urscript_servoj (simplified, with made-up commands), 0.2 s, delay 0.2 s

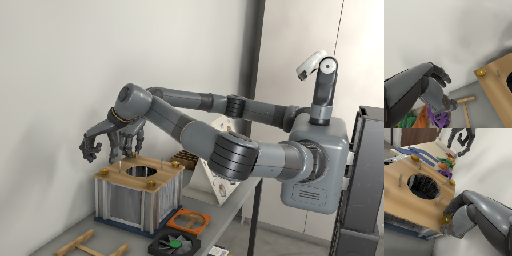R joints 89 29 -64 56 106 -67 -33, 691 38 194, 0 0 -100, 25 97 0, 24, tips 16 25 124, 25 66 125, 6 64 125, -13 40 67. L joints 87 87 -73 106 79 -68 51, 640 321 283, 0 0 -100, -99 -13 0, 44, tips 17 -17 123, 26 -77 124, 6 -77 125, -13 -40 67. Torso joints 629. Base. Camera 61 1182 697, 32 -90 -29, -94 -35 6
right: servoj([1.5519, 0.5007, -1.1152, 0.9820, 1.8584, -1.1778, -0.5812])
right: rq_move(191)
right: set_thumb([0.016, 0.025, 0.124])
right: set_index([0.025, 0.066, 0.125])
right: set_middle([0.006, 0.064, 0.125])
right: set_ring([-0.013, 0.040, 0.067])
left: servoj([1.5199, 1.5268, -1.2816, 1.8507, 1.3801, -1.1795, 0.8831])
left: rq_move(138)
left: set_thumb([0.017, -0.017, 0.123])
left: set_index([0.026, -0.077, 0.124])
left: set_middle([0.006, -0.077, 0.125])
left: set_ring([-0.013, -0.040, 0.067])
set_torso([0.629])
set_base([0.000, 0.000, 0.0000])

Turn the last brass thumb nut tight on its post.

right: servoj([1.5742, 0.5829, -1.2194, 1.1335, 1.8181, -1.0511, -0.3390])
right: rq_move(241)
right: set_thumb([0.019, 0.052, 0.115])
right: set_index([0.024, 0.051, 0.121])
right: set_middle([0.006, 0.054, 0.120])
right: set_ring([-0.013, 0.040, 0.064])
left: servoj([1.5230, 1.5263, -1.2800, 1.8484, 1.3830, -1.1834, 0.8808])
left: set_ring([-0.013, -0.040, 0.066])
set_torso([0.627])
set_base([0.000, 0.000, -0.0001])
